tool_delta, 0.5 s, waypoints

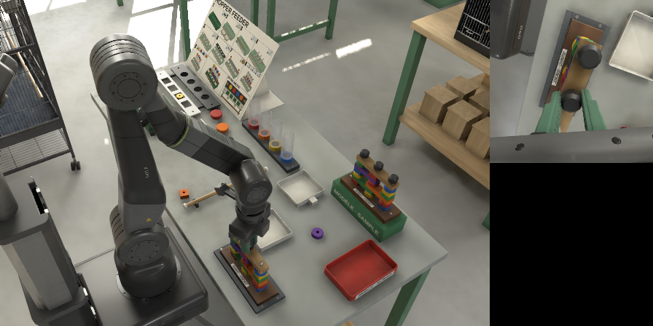R 23 1004 710, 0 100 0, 56 0 83, 24. Base. Camera 1143, 1 71 70, 100 -1 0

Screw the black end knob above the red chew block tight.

R500500500500500625476 B500500500
